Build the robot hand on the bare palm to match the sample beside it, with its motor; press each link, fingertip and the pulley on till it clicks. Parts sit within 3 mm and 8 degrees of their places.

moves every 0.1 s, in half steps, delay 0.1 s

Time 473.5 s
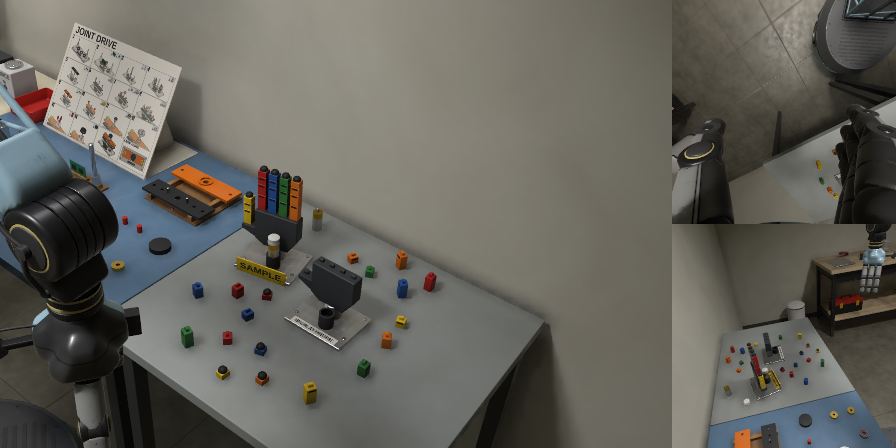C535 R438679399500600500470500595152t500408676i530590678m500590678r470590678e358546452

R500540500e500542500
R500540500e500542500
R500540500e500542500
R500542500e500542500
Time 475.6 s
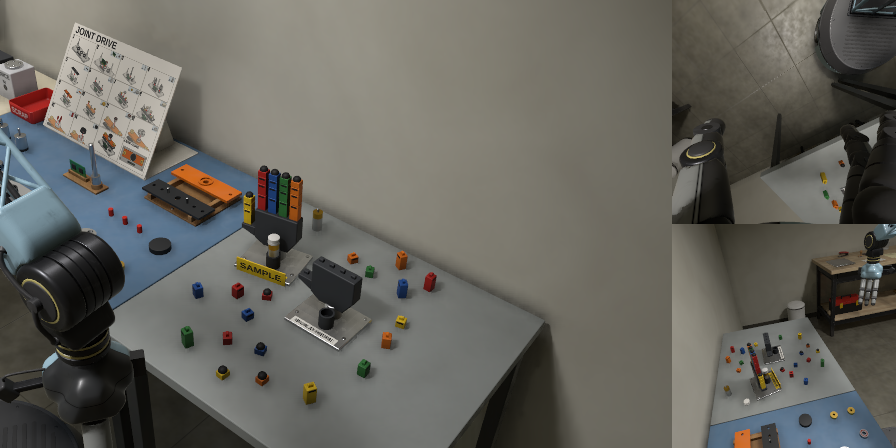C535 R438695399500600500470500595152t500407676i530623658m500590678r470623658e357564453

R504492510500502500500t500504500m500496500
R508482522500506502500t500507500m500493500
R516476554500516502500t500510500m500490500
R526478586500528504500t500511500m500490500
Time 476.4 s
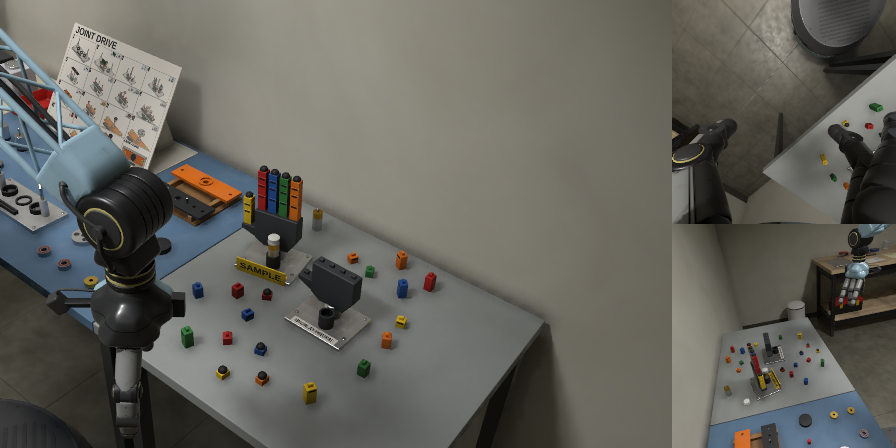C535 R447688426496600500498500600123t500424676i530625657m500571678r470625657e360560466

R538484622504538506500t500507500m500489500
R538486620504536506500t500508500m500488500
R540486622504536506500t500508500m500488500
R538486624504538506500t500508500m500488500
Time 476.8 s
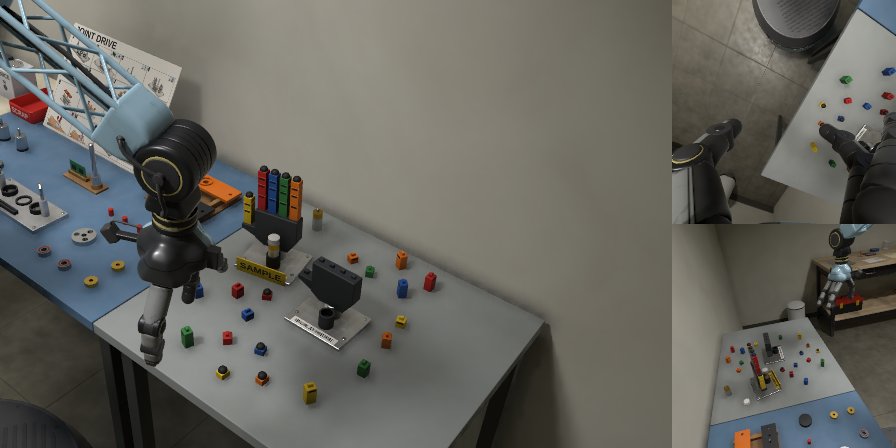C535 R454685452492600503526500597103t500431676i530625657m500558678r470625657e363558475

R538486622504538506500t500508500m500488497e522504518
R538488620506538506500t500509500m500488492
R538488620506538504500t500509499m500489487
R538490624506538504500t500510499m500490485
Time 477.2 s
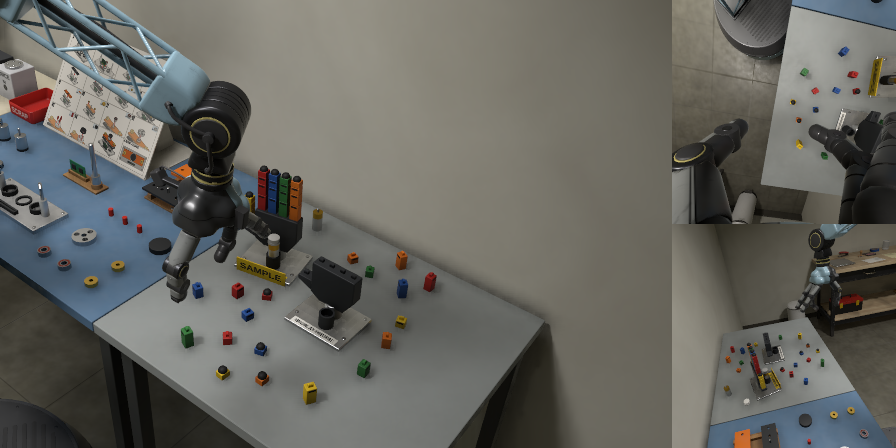C535 R462682478489599508553499585079t500440676i530625657m500542673r470625657e368559480

R536492624506536504500t500509500m500490490
R538492622508538504500t500510496m500491495
R538492620508538502500t500511491m500497498
R538494622506538502500t500512486m500497499
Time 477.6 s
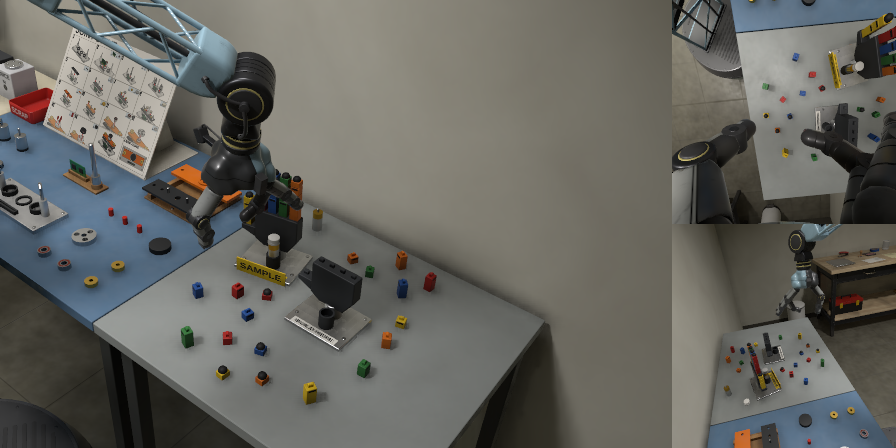C535 R470680505489598514575499567055t500452674i530625657m500530661r470625657e374561486

R538496622506538502500t500511485
R538496622508538500500t500510490
R536498622508538500500t500508495
R538502620508538500500t500500504i500497503m500492497r500497503e536514524
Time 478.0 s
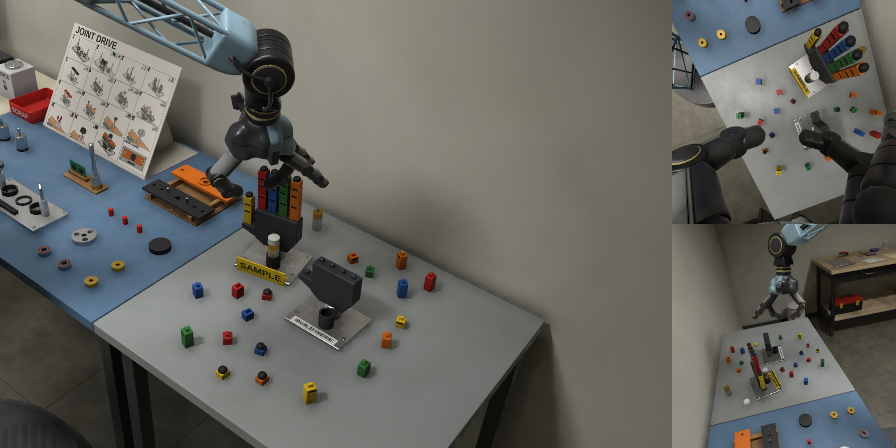C535 R478679531492598520590498543039t500466658i530625657m500529660r470625657e381563492

R540508620508538500500t500494503i500501500m500499500r500501500
R540510618508538500500t500498500
R538514622508538498500t500502498i500501499r500501499
R540522620508538498500m500502501
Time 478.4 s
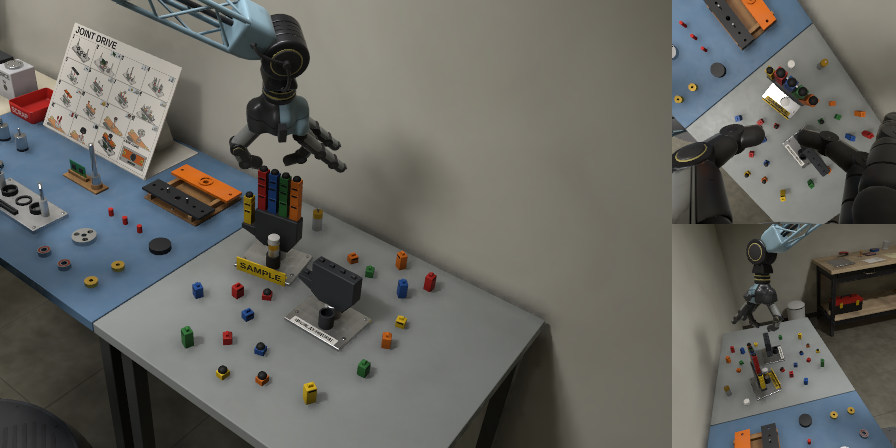C535 R487680557497597526599499516039t500464660i530625657m500527659r470625657e390566499

R542532614508536496500t500502499
R544542612506536496500t500503499
R544556604506534496500
R544570596506530496500
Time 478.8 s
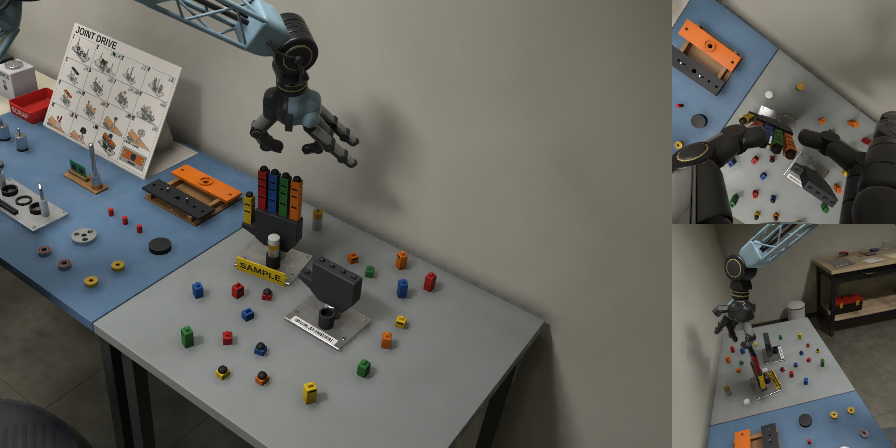C535 R495688582505595530599498489037t500468658i530623659m500528660r470623659e399572511

R542588578506526496500
R540602562504522496500t500501500
R538614544502516496500
R534620530502512494500
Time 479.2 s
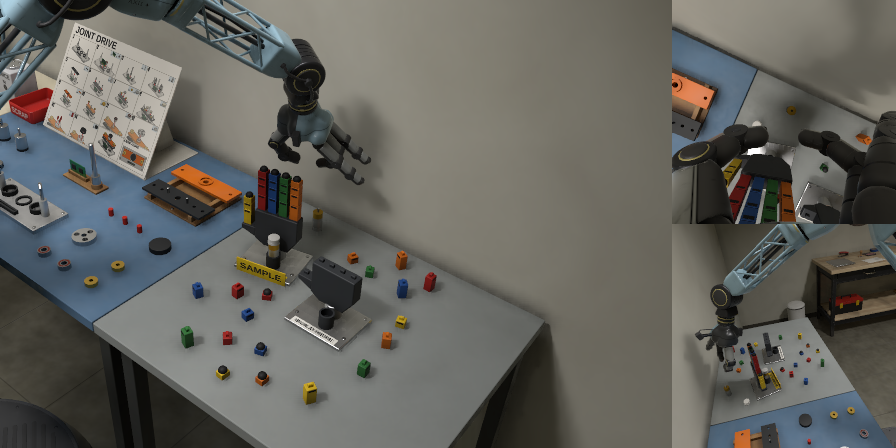C535 R504707599511595531596498471036t500469658i530623659m500528660r470623659e410583523

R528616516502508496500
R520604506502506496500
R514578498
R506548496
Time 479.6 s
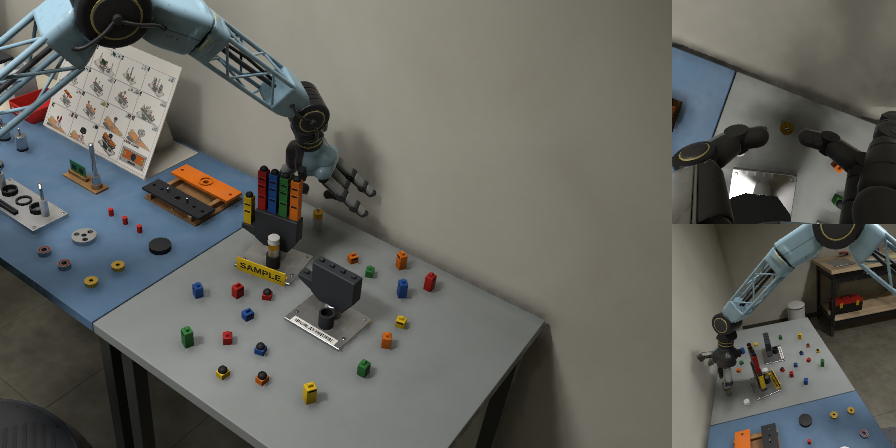C535 R509730603514594531594497466035t500469658i530623659m500528660r470623659e421596530

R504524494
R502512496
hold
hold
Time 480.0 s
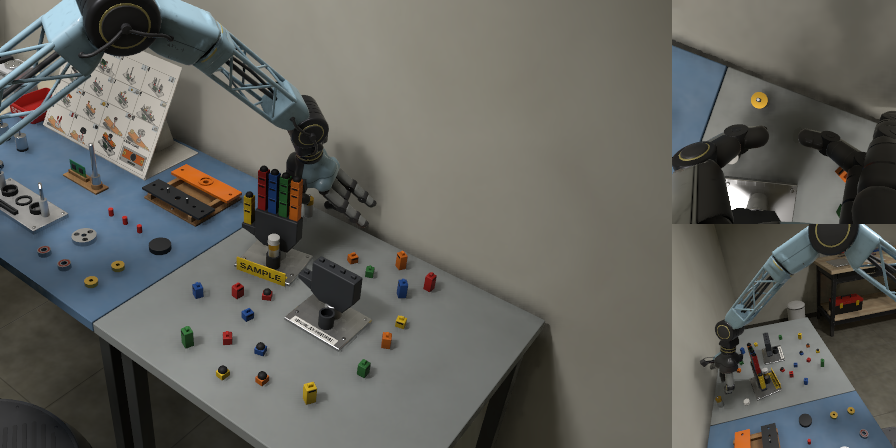C535 R510735602515594531594497465035t500469658i530623659m500528660r470623659e424599531

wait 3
R500500500
hold
R500494502502502500500
R498484506502506500500
R492480520506518498500
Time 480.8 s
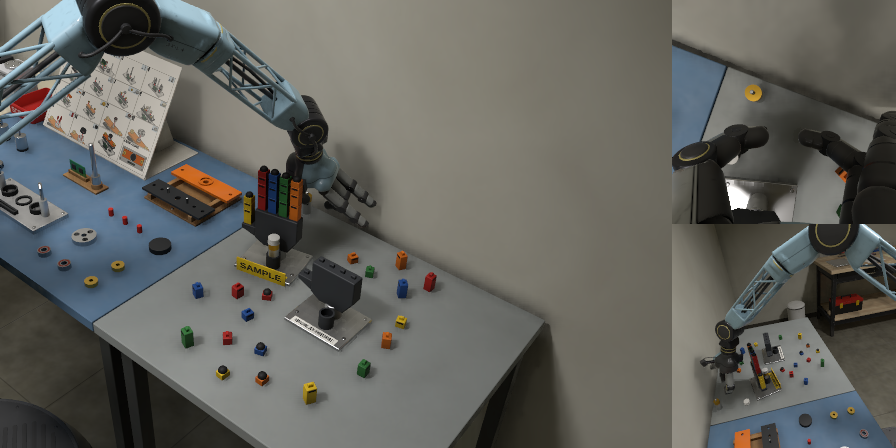C535 R510735602515594531594497465035t500469658i530623659m500528660r470623659e423599531

R486484536510534494500
R482492546512544492500
R482498552514548490500e454478564
R484502550512546490500e452486574
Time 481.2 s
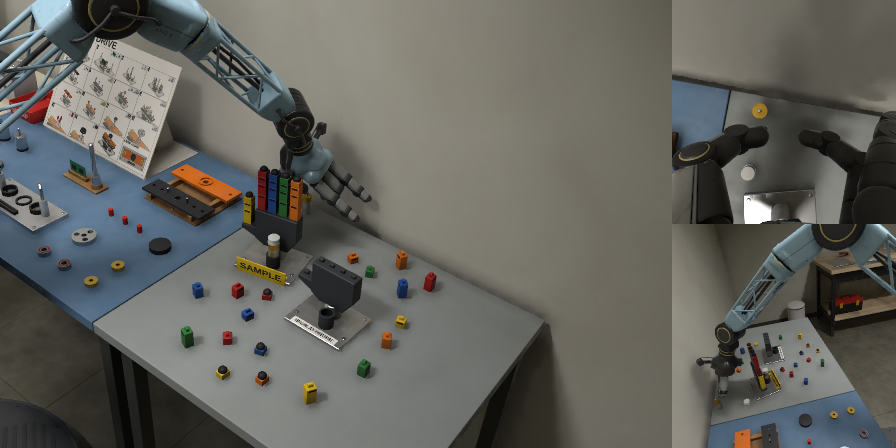C535 R508732609525591533584497445035t500469658i530623659m500528660r470623659e417594537

R484508544510542490500e452492582
R486512534506530490500e460498572
R492516520504518492500
R498516508
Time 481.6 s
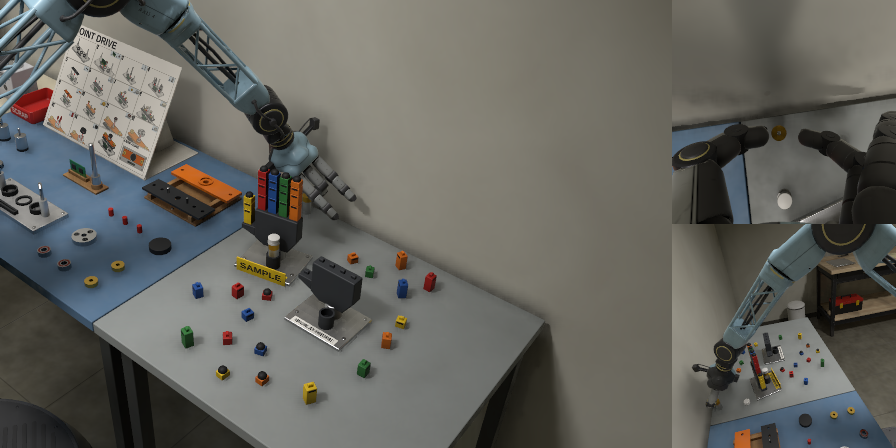C535 R505733618540586530564497423035t500469658i530623659m500528660r470623659e408592552

hold
hold
hold
hold
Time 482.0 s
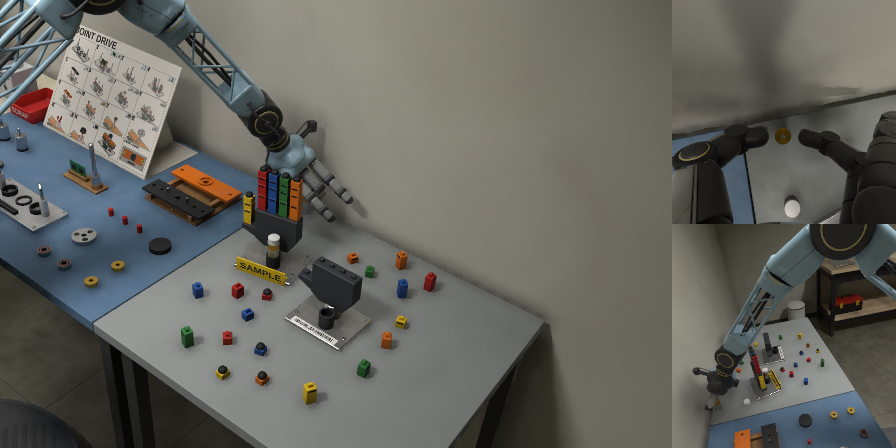C535 R505735619543585530561497421035t500469658i530623659m500528660r470623659e407593555

hold
R500508498
R500518498
R500530498
R500534498
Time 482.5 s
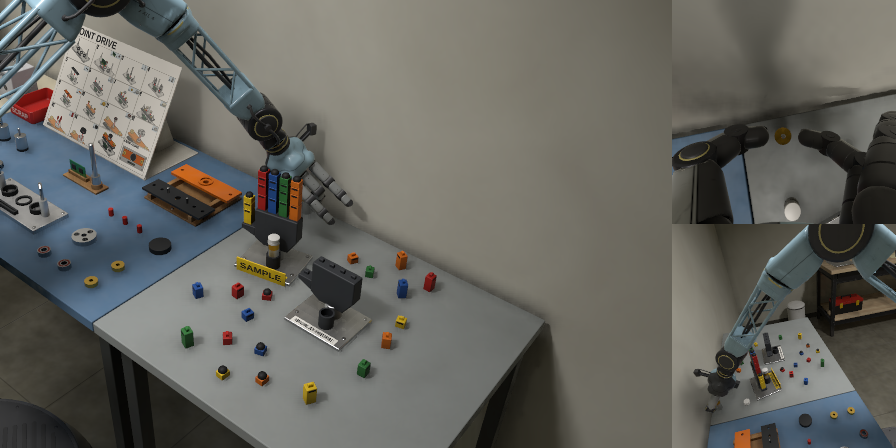C535 R505738619543586529561497421035t500469658i530623659m500528660r470623659e408594556

R500528500500502500500
R500520500t500502500m500498500
R500510500t500505500m500495500
R500504498
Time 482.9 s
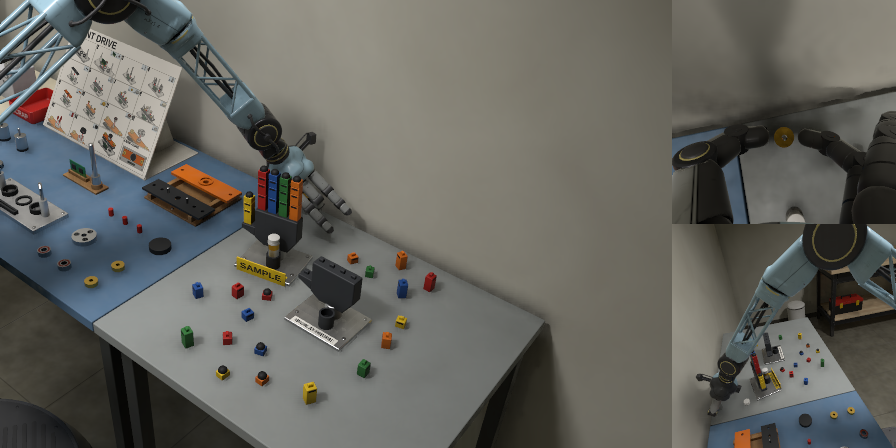C535 R505743619543586529561497421034t500470658i530623659m500527660r470623659e410598557

Rt500504500m500495500
Rt500503500m500495500
Rt500503500m500495500
Rt500503500m500495500
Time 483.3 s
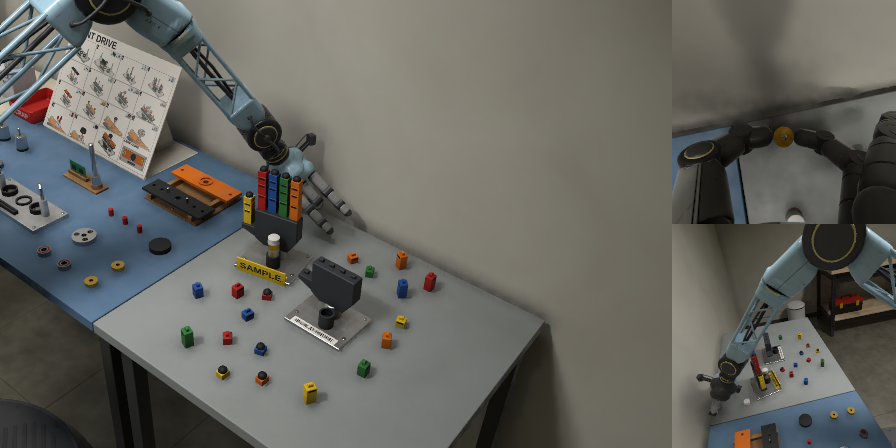C535 R505744619543586529561497421023t500474658i530623659m500521660r470623659e411598557

Rt500500499m500500499
Rt500504497i500500499m500492496r500500499
R500498500t500510494i500497503m500483490r500497503
R500482500t500514492i500493505m500476486r500493505
R500460500i500493506m500478488r500492506
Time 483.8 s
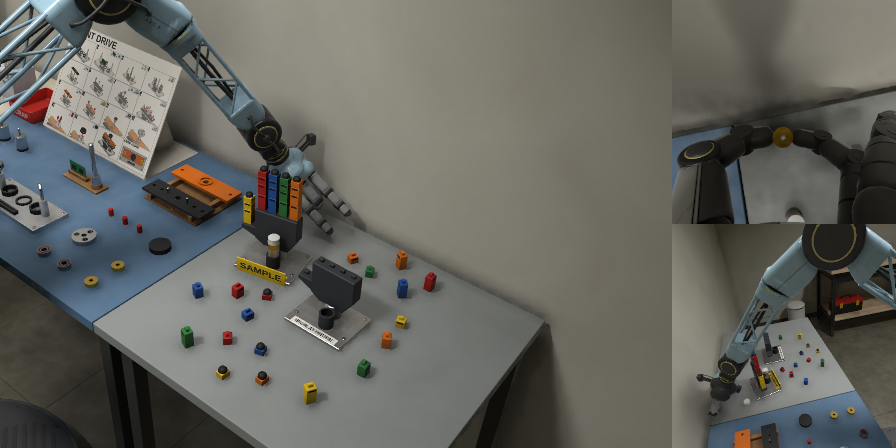C535 R505744619543586529561497421019t500476657i530620661m500518659r470620661e411598557

R502426496t500515493i500492506m500478488r500492506
R506402490i500492505r500492505
R516390470500498500500i500492505r500492505
R526396446498496502500i500493504m500477487r500493505
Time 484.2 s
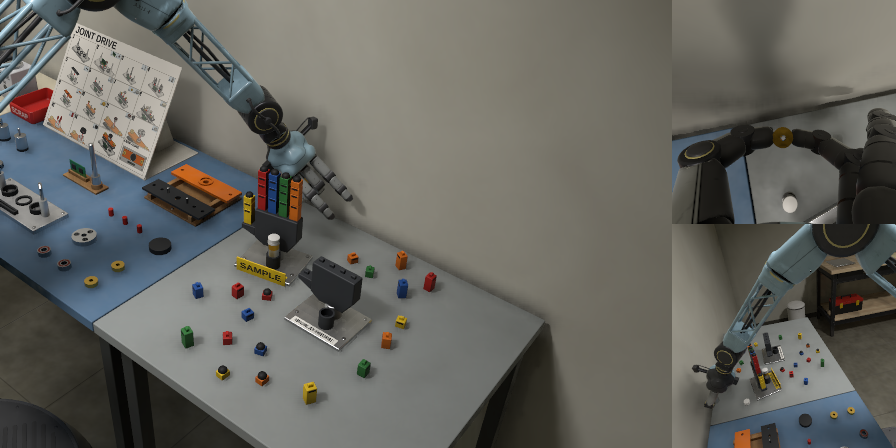C535 R505730618543585529561496421017t500477657i530611668m500517659r470611668e405590554

R540418422498494502500i500492505r500492505
R548440408500494500500i500493504r500494503e512476416
R552456394502494500500i500494503r500500499e514484424
R548462388500494502500i500497501r500500499e510486430
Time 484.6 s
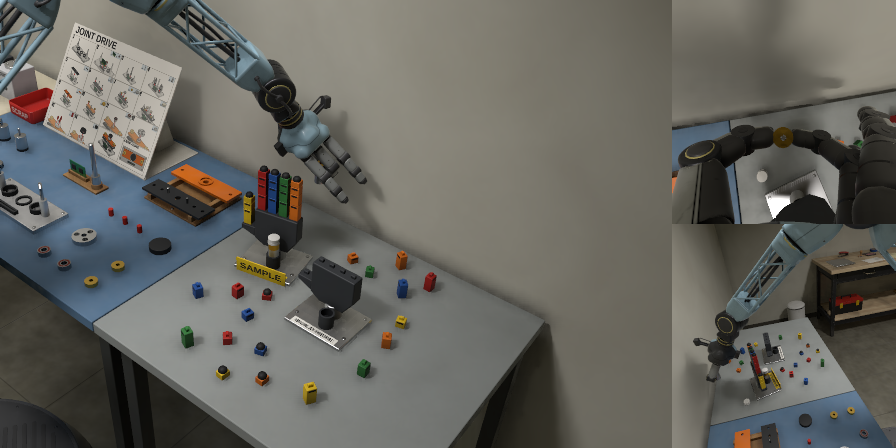C535 R513712603542586530563496423017t500477657i530602674m500518659r470601674e403582539

R542464386500492500500i500497501r500497501e512488424
R536470384500492500500i500497501r500494503
R526472380500494500500i500496501r500493503
R516472378500494500500
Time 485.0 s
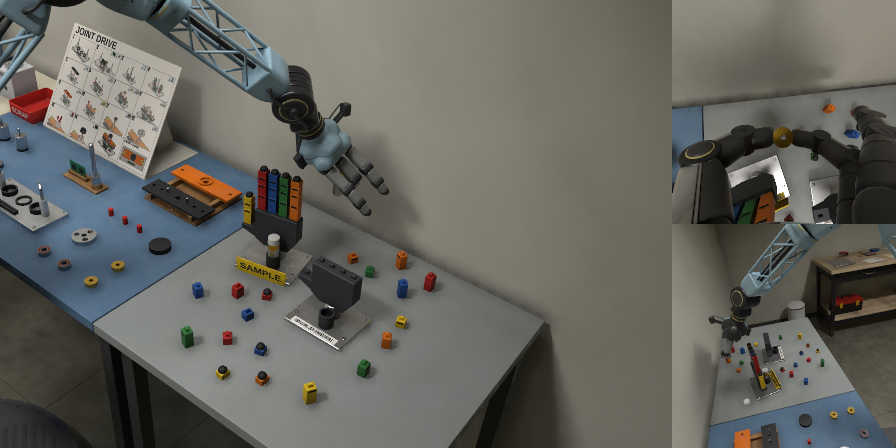C535 R522705579540586532567496426017t500477657i530597675m500518659r470599674e406579523

R504472376502492500500
R494472376502492502500
R484476376500492502500
R474480378500492500500
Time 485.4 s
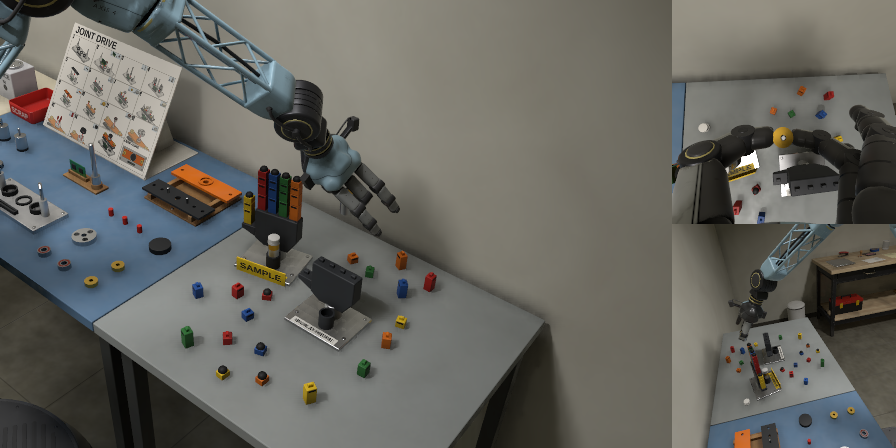C535 R523699553539586534571496430017t500477657i530594676m500518659r470594676e404576504

R468490378500494500500
R466502380500494502500
R468532398500494502500
R474566420500494502500
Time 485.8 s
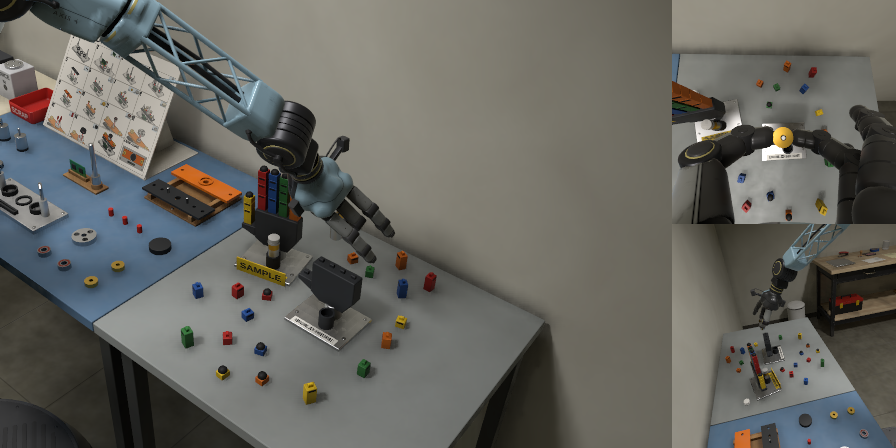C535 R517696527537586536575496434017t500477657i530594676m500518659r470594676e397572488

R484598450
R492614476
R496614492
R498600498
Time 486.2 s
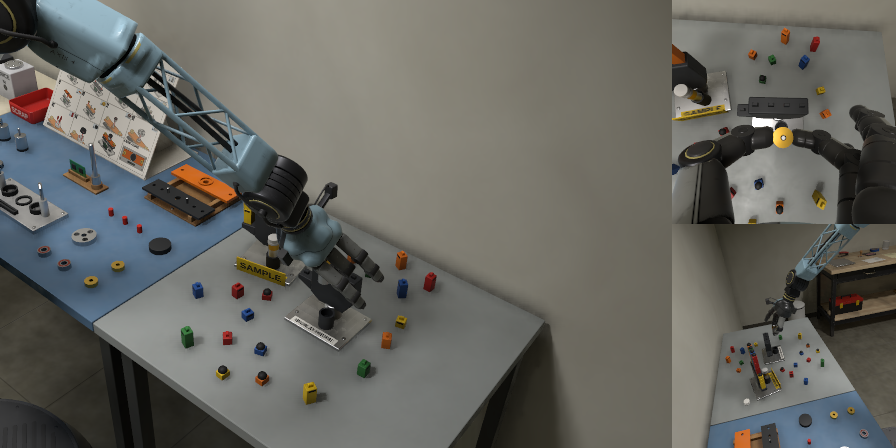C535 R513715515535586537577496436017t500477657i530594676m500518659r470594676e403579477

R498570500
R498540500
R498518500
R498510500
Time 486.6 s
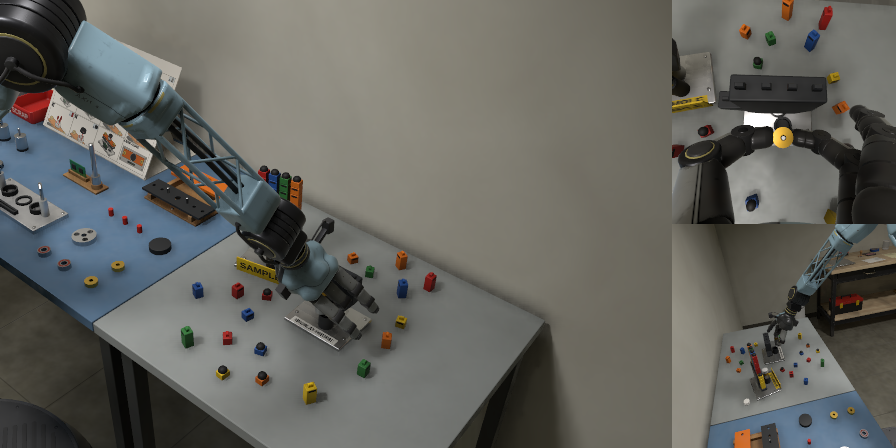C535 R513731515535586537577496436017t500477657i530594676m500518659r470594676e411588471

R500506500
hold
hold
hold
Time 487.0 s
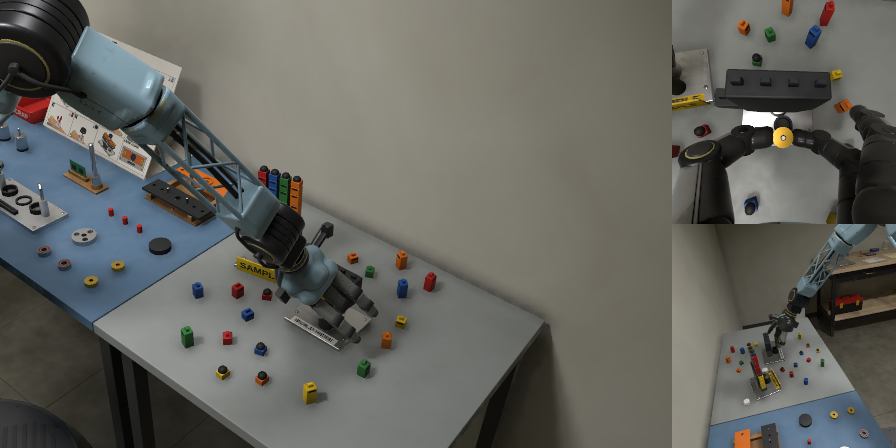C535 R513733515535586537576496436017t500477657i530594676m500518659r470594676e412589471

hold
R502500502
R504500506
R506500508
R508498508
R508498506
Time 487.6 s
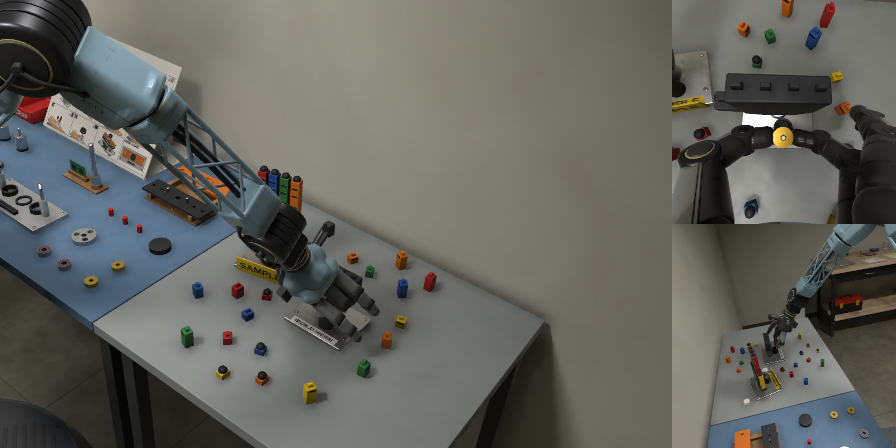C535 R514733516535586537576496436017t500477657i530594676m500518659r470594676e413589472

R510500506
R508502506
R506502506
R502502504
